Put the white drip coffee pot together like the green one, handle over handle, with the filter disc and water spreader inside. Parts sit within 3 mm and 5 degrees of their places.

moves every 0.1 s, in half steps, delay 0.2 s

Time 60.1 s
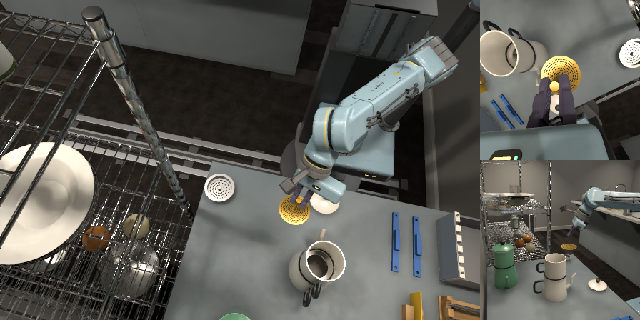C563 R531663310474586457415500553012e606633382

R542506425499484502500
R532516446500488500500
R519516469498494499500
R506510490
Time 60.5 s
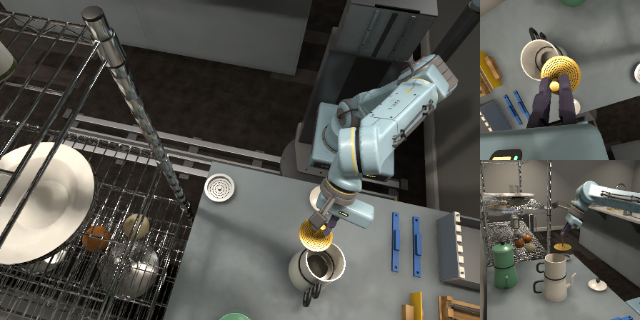C563 R540660294478586454409500542012e606637375

R501504496500498500500
R500500500
hold
R501500498
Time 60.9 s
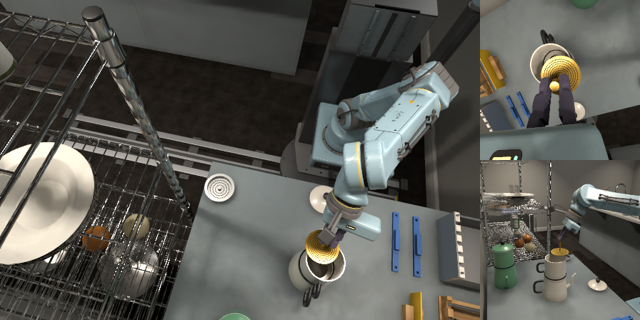C563 R542662290480586453408500539012e606638372

R504502485
R509508471
R510512466
R509516474
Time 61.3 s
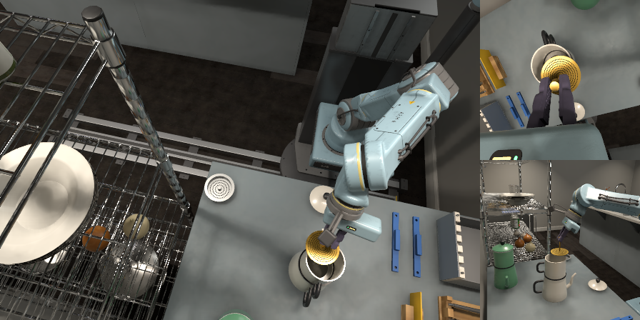C563 R542662289480586453408500539012e606638371

R506522484
R504530495
R500544500
R499554502
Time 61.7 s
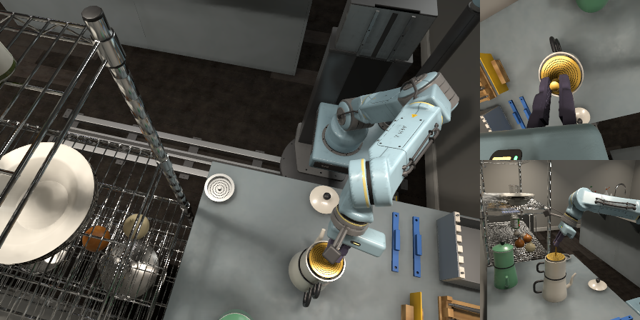C563 R544666283480586453408500539012e606641367

R500560500
R502558501
R502546501
R502534501
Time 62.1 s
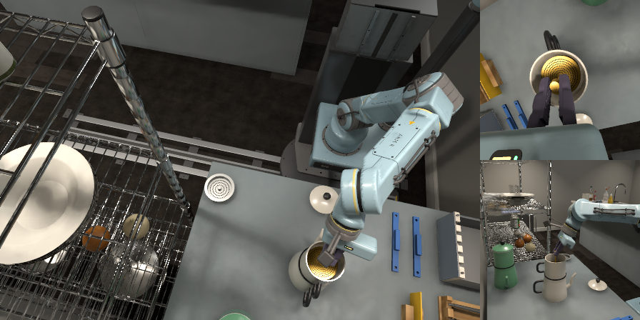C563 R544677283480586453408500539012e609641367

R500526500
R500522500
R500518500
R500514500
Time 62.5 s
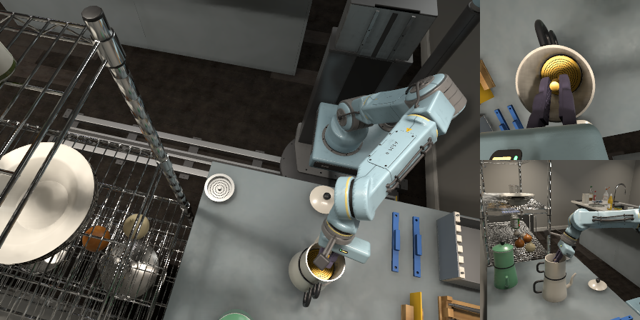C563 R544686283480586453408500539012e611641366

hold
hold
R500504500
hold
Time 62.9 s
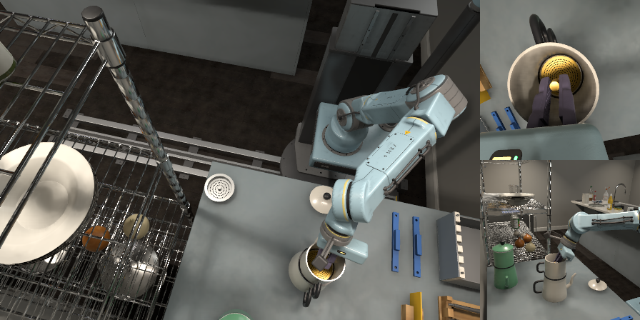C563 R544688283480586453408500539012e611642366

R500504500500500500510
R500504500500500500509
hold
hold
R500496503
